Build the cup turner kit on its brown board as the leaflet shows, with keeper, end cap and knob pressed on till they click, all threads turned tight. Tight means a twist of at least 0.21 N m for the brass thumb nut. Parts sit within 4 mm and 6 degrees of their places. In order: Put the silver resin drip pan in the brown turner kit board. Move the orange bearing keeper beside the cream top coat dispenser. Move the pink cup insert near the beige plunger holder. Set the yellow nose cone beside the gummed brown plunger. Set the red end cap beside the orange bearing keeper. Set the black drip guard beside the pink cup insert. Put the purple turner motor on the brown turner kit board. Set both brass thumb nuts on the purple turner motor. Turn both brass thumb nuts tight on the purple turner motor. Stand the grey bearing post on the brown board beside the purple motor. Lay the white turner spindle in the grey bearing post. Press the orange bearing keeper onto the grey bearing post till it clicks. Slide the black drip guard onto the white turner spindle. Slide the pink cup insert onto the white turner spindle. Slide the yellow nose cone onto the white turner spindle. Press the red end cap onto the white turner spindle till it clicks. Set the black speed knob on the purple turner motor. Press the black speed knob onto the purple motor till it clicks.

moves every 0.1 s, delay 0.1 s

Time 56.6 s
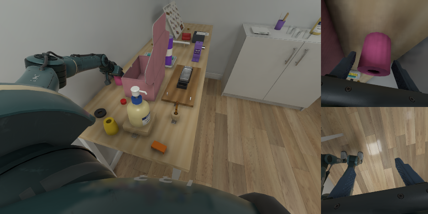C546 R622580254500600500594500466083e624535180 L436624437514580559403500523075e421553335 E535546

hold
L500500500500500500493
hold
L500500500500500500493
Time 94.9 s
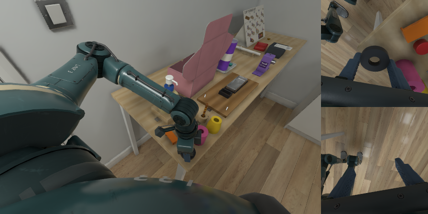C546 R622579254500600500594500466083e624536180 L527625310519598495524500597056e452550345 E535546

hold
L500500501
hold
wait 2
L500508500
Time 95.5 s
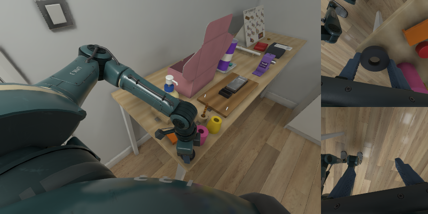C546 R622579254500600500594500466083e624536180 L527626310519598496524500597056e452551345 E535546

L500516500
L500517500
L500512500
L499506499
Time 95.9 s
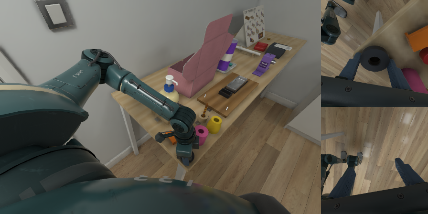C546 R622579254500600500594500466083e624536180 L527632310519598496524500597056e453554344 E535546

L500502500
hold
hold
L500502500500500500519
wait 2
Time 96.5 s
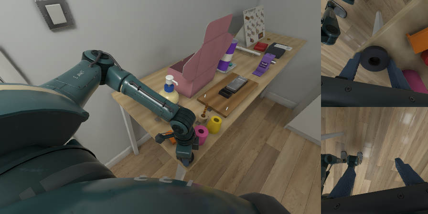C546 R622579254500600500594500466083e624536180 L527633310519598496524500597058e453555344 E535546

hold
hold
hold
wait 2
L500486500500502501500
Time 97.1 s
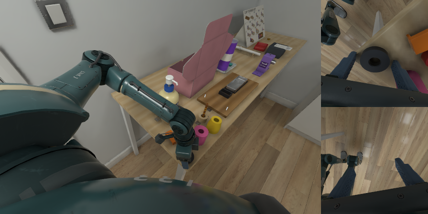C546 R622579254500600500594500466083e624536180 L527633310519598496524500597074e453555344 E535546

L500473501501506503500
L500465501504515507500
L500463500506523511515e525470503
L501461500508526513500e530466502
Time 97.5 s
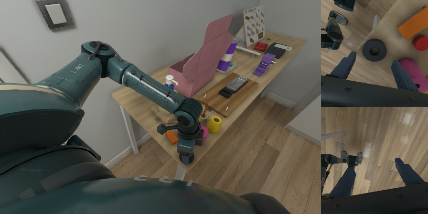C546 R622579254500600500594500466083e624536180 L527621310511599497539498592075e455549345 E535546

L501462501509527513500
L501462502509527512500
L501461503510527511500
L502460503512528509500
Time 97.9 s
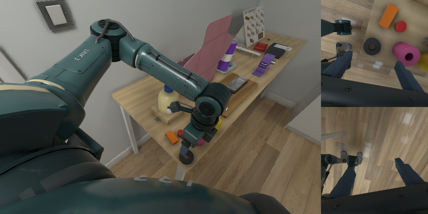C546 R622580254500600500594500466083e624536180 L527605311494599510572498569090e467536345 E535546

L503462502512527508500
L503464503511525508500
L503469503510521507500
L503476502508516504500e508479492
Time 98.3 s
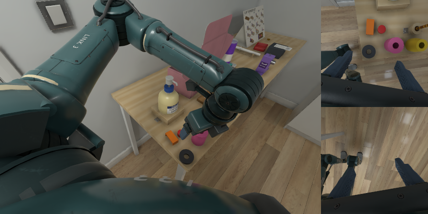C546 R622580254500600500594500466083e624536180 L528589312490595530593499536090e475524342 E535546

L502484501506512503500
L501492501
hold
L500500500500500500500
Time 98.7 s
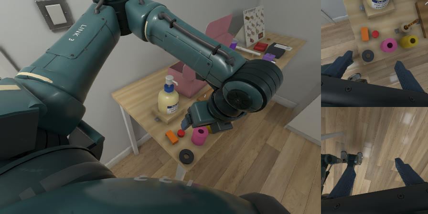C546 R622579254500600500594500466083e624536180 L529582313491592538598500522090e478517339 E535546

hold
hold
B501499501
B502497504
B503494507
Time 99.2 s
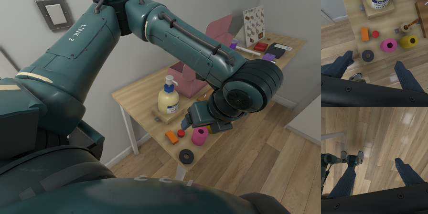C546 R622579254500600500594500466083e624536180 L529582312491592538598500522090e478517339 E535546

B505491510
B507489512
B509487515
B510485518
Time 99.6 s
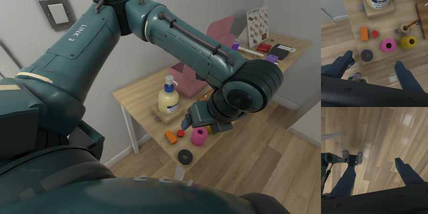C546 R622579254500600500594500466083e624536180 L529582312491592538598500522090e478517339 E535546

B511482520
B512480523
B514478525
B516476528
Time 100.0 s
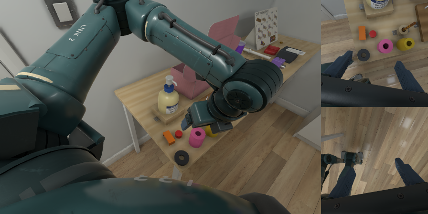C546 R622579254500600500594500466083e624536180 L529582312491592538598500522090e478517339 E535546

B517474529
B518472532
B518470534
B520469536
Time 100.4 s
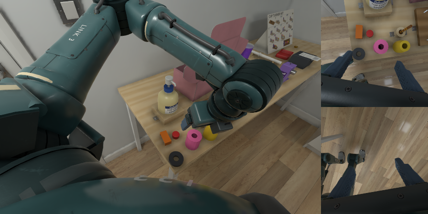C546 R622579254500600500594500466083e624536180 L529583312491592538598500522090e478517339 E535546

B521468537
B522467538
B523465541
B524464542
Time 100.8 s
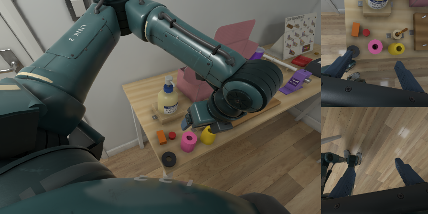C546 R622579254500600500594500466083e628536182 L529582312491592538598500522090e478517339 E535546

B524463542
B524462543
B525462544
B526461545
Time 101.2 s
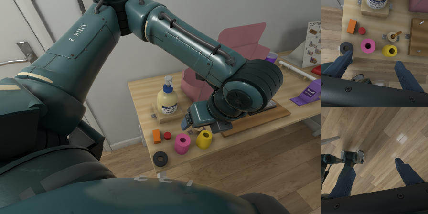C546 R622579254500600500594500466083e624536180 L529583312491592538598500522090e478517339 E535546

B526461545
B526461545
B526461546
B525461545
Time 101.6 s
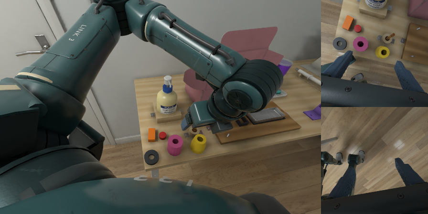C546 R622579254500600500594500466083e628536182 L529582312491592538598500522090e478517339 E535546

B525461545
B526461545
B525462544
B524463543
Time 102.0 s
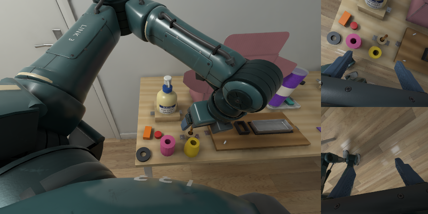C546 R622579254500600500594500466083e624536180 L529582313491592538598500522090e478517339 E535546

B524463542
B524464541
B522466539
B521467538
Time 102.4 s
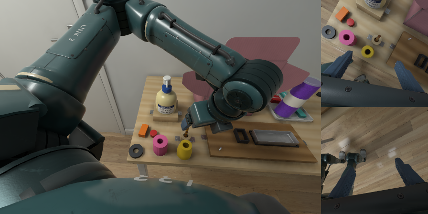C546 R622580254500600500594500466083e624536180 L529583312491592538598500522090e478517339 E535546

B521468537
B520470535
B518472533
B517473531
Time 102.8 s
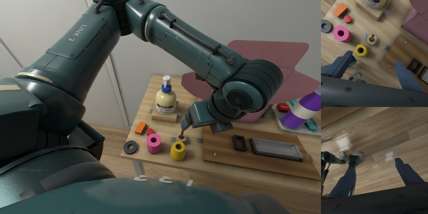C546 R622580254500600500594500466083e624536180 L529583312491592538598501522090e477517339 E535546

B516475528
B515477526
B513479524
B512481522
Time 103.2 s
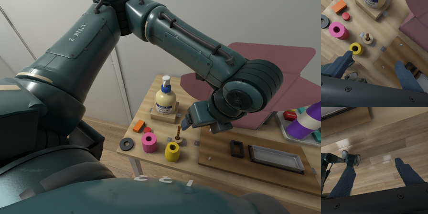C546 R622580254500600500594500466083e626536181 L529583312491592538598501522090e478517339 E535546

B510483519
B509486516
B508488514
B506490511
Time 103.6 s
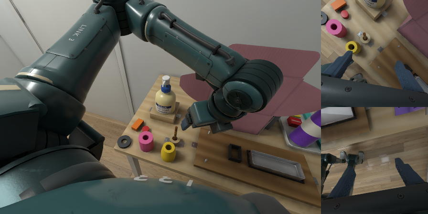C546 R622580254500600500594500466083e624536180 L529583312491592538598501522090e478517339 E535546

B504493508
B503495505
hold
hold
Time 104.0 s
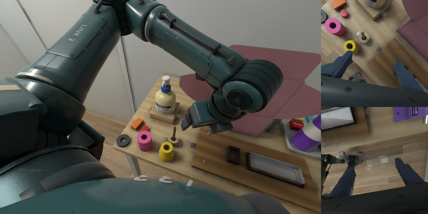C546 R622579254500600500594500466083e624536180 L529582312491592538598500522090e478517339 E535546

hold
hold
hold
hold
E488499
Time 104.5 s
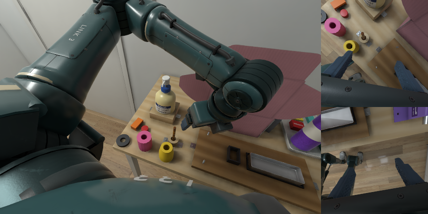C546 R622579254500600500594500466083e624536180 L529583312491592538598500522090e478517339 E535546

E462498
E429497
E400496
E386496
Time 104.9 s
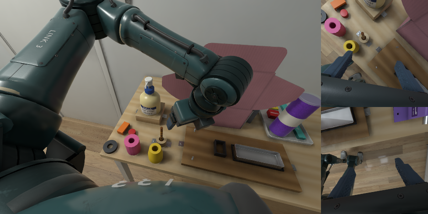C545 R613580282500600500599500490083e633536211 L509583317482592535590500544090e453517331 E522545

E391496
E415497
hold
hold
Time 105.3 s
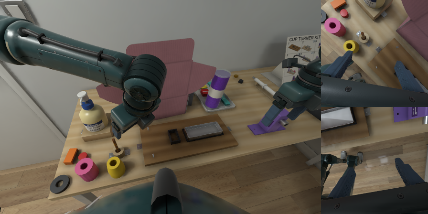C544 R584580322500600500596500529083e630536264 L474583313470592525565500576090e417517304 E499544

hold
hold
hold
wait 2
R509503509 L503511510503505502500
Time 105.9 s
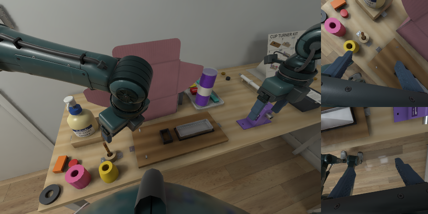C544 R581580324500600500595500532083e629536267 L472583312470592524563500577090e415517302 E497544

R519506519500501500500 L506523522507510505500
R529509530 L509534534510515507500
R536511536500501500500 L512541541512519508500
R540512540 L513546544513521509500
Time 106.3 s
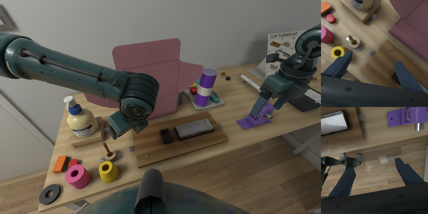C544 R588582332500600500595500531083e628537269 L474592321468588536573498569090e420521305 E497544

R540512541500501500500 L513545545513521509500
R540511541 L511541542512519508500e524519507
R539512540501502499500 L509537538510516506500
R535516535e485501523 L503528530507510504500
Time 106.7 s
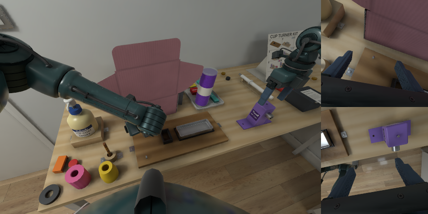C544 R605587349499600499595501530083e625538277 L479611339471575560590499544090e431531309 E497544

R527520527 L498518520
R516521516 L497509510501501500500
R507519507 L499503503
R501511502
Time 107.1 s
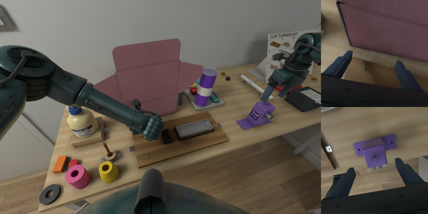C544 R617595360500600500596500528083e619540285 L480620349474570567593500536090e434536310 E497544

R500504500
hold
hold
L497500509
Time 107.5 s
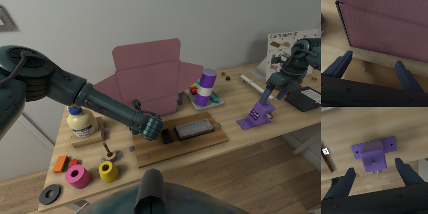C544 R617598361500600500596500528083e619541286 L480620349474570567593500536090e434536310 E497544

L494500516
L493500517
L494499514
L495499510500501500500
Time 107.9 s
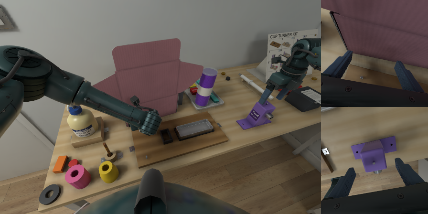C544 R617598361500600500596500528083e619541286 L478620354474570567593500536090e433536309 E497544

L496500507500502500500
L496501505500503500500
L496500504500503500500e489503498
Re500499501 L497500502500502500500
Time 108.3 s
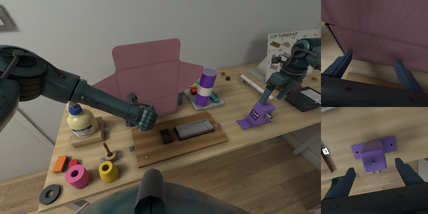C544 R617598361500600500596500528083e619541286 L476620358476570567594500534090e431536309 E497544

hold
hold
hold
L498500503500503500500e493503499
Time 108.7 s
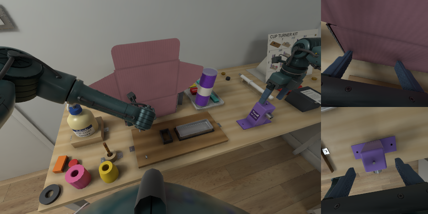C544 R617598361500600500596500528083e619541286 L475620358477570568595500532090e429536309 E497544

Re500500501 L495500506500506500500e485505497
L493500508500506500500e482506496
L493500508500506500500e484505496
L493499509500507500500
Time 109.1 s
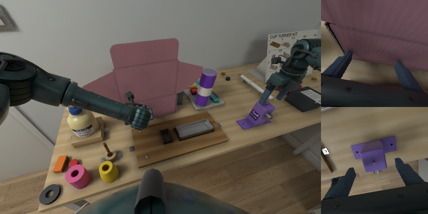C544 R617598361500600500596500528083e619541286 L473620360481570569597500526090e424539308 E497544

L493501508500507500500
L494500509500507500500
L494500510500507500500e488502496
L495499510501507500500e485507495
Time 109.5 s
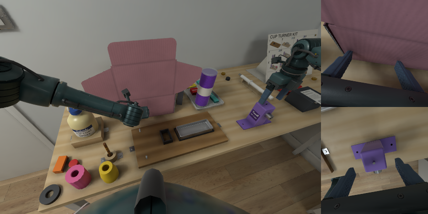C544 R617598361500600500596500528083e619541286 L470620364488570570599500516090e419538306 E497544

L495500509500506500500e486506495
L496500509500506500500
L497501508500506499500
L498500505
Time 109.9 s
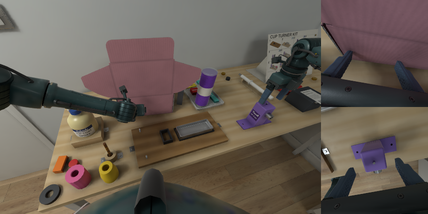C544 R617598361500600500596500528083e619541286 L468620368495570572600500506090e414540305 E497544

L499500502500501500500
hold
hold
R500514501
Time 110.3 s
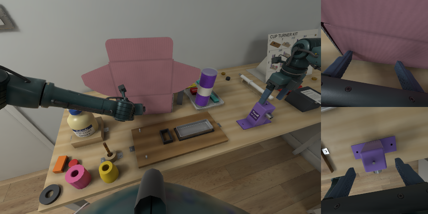C544 R617598361500600500596500528083e619541286 L468620369498570572600500503090e413540304 E497544

R500528501
R500535501
R499534501
R499527500500501500500
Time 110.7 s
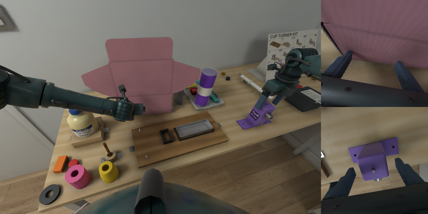C544 R617610361500600500596500528083e617546287 L468620369498570572600500503090e413540304 E497544

R500518500
R500508500500500500500
R500502500
hold
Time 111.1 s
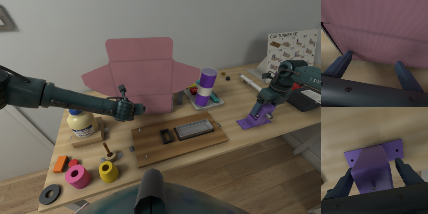C544 R617616361500600500596500528083e616548288 L468620369498570572600500503090e413540304 E497544

hold
R500500500500500500460
R500500500500500500460
R500500500500500500460
R500500500500500500460
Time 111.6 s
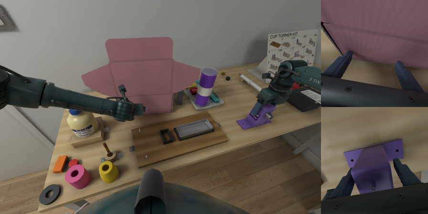C544 R617616361500600500596500528072e617548287 L468620369498570572600500503090e413540304 E497544

R500500500500500500460
R500500500500500500460
R500500500500500500490
R500500500500500500490
R500500500500500500490
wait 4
R499486500 L500491488499500500500
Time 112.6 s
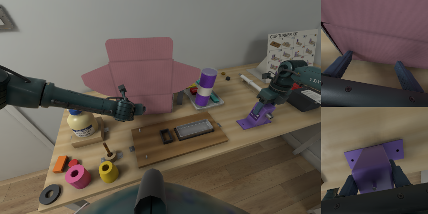C544 R617616361500600500596500528056e617548287 L468620369498570572600500503090e413540304 E497544

R494473499500498500500 L499480476498499499500
R475466495501491500500 L492463475494497498500
R455469489500483500500 L483450480488494498490
R444473487500480500500 L480442483486493497500
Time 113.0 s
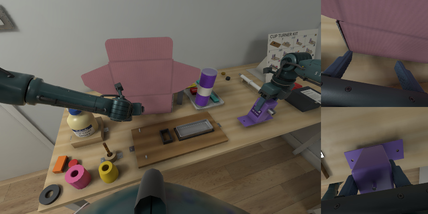C544 R613608360500600500594500533056e618544286 L467611362497573569600499505090e408533301 E497544

R442476486500479501500 L480441483485493497500
R442477486499479501500 L480441483485493497500
R441476486499478500500 L480440482485493496500
R440477486500478500500e489490513 L480440482485493496500e487474476
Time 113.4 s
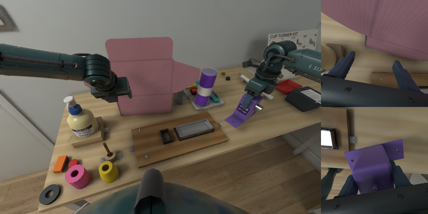C544 R589597354500600500580500560056e619541285 L458586354495586551599497516080e398516292 E497544

R441478486500479501500e486490515 L480440483485493497500e492475479
R441482486499479501500e483492518 L481439483485493497500e497486489
R440487486500478500500e479494521 L481440483485493497500e497483486
R439492486500478500500e475496523 L480441482486493496500e502479486
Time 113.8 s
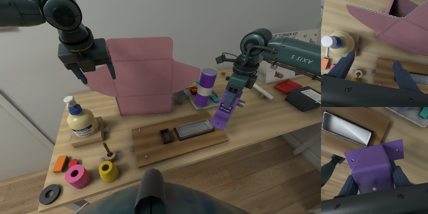C544 R563589348500600500556500583056e613537292 L450560346495595531596496527080e393507283 E497544

R439496485500478500500e471498524 L481439482486493497500e505480489
R439501485500479501500e467500524 L482443483486493497500e508483494
R439506485500479501500e464501524 L484449486487494497500e510485497
R440509485500479500500e460503523 L488461489491496498500e510488499
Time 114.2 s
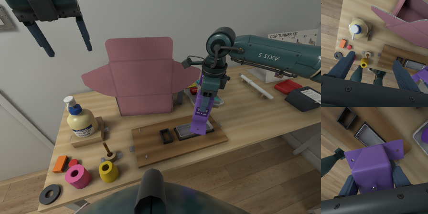C544 R536587342501600500526500597056e600536303 L441535339498599510593498537080e395499278 E497544

R439509485500479500500e456503521 L492473492494497499500
R440509486500479500500 L496487495
R442510486500479500500 L499496499499499500500
R446512487500481501500
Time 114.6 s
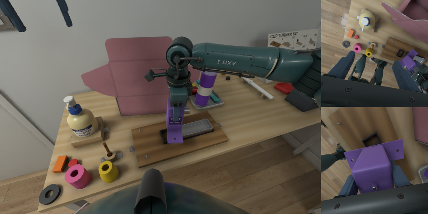C544 R510591336501600500494500600056e581538312 L438522335500600500591499541080e398495277 E497544

R453514489500484501500 L500501500
R472516493500490500500
R488518496
R498511500
